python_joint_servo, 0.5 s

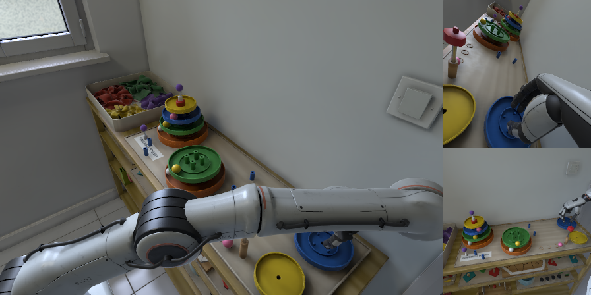R joints 34 51 42 -2 115 -138, 687 -261 68, 0 1 -100, 40 92 1, 31, tips 21 40 177, 34 92 178, 8 93 178, -14 57 94, -31 55 84. Torso joints 348. Base. Camera 215 -412 663, 50 62 -61, 79 -61 2
arm.servo_j([0.586, 0.889, 0.734, -0.027, 2.012, -2.411])
arm.gripper.move(0.031)
arm.move_thumb(0.021, 0.040, 0.177)
arm.move_index(0.034, 0.092, 0.178)
arm.move_middle(0.008, 0.093, 0.178)
arm.move_ring(-0.014, 0.057, 0.094)
arm.move_little(-0.031, 0.055, 0.084)
torso.move(0.348)
base.move(0.000, 0.000, 0.000)

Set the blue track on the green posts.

arm.servo_j([0.588, 0.891, 0.733, -0.020, 1.992, -2.408])
arm.gripper.move(0.032)
arm.move_middle(0.009, 0.093, 0.178)
arm.move_ring(-0.014, 0.058, 0.093)
arm.move_little(-0.030, 0.055, 0.084)
